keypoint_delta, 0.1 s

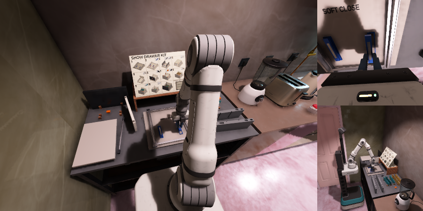R 144 670 458, 2 99 -15, 98 1 20, 15. Base. Camera 739, 0 71 70, 100 0 0

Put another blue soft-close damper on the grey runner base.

R508516499514501504486500499 B500500500
